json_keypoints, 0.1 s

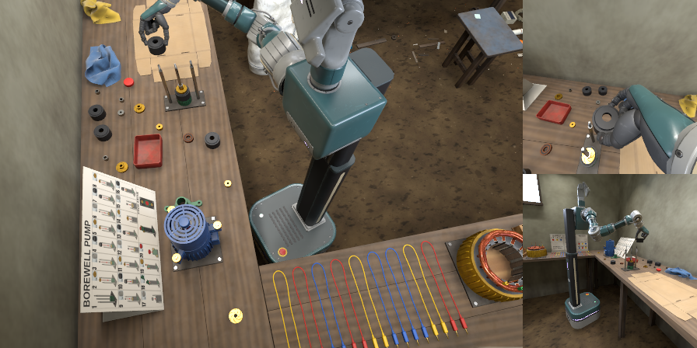R 303 -612 1093, 24 45 -86, 88 -48 0, 36, tips 15 11 124, 15 79 125, 6 45 63, -10 42 56, -22 42 51. Base. Camera 466 403 2036, -23 -37 -90, -87 48 3
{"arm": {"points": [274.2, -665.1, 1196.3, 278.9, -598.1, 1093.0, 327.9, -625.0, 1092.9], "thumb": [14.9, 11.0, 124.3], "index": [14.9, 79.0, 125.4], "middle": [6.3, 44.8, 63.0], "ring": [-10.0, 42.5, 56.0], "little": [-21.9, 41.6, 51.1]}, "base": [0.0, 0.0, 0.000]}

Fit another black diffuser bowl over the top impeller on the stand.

{"arm": {"points": [249.2, -668.0, 1186.0, 251.3, -604.1, 1082.4, 289.4, -618.9, 1082.1], "thumb": [16.3, 32.1, 121.2], "index": [16.6, 58.1, 122.0], "middle": [6.3, 44.9, 62.9], "ring": [-10.4, 42.0, 56.5], "little": [-21.4, 41.8, 51.8]}, "base": [-0.1, 0.0, 0.000]}
